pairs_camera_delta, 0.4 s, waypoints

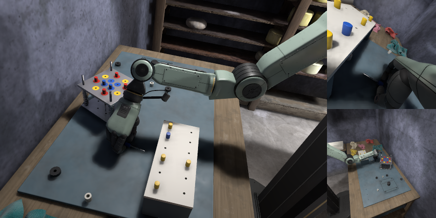R -130 125 749, -12 75 65, -43 56 -71, 10, tips 22 36 129, 23 77 131, 8 53 88, -13 48 79. Base. Camera 1493, 12 -75 -66

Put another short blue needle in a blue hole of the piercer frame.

position x=+1 y=-7 z=-7 grip=+1 thumb thumb_x=+0 thumb_y=+0 thumb_z=+0 index index_x=+0 index_y=+0 index_z=+0 middle middle_x=+0 middle_y=+0 middle_z=+0 ring ring_x=+0 ring_y=+0 ring_z=+1 | base forward=+0 left=+0 turn_left=+0.0
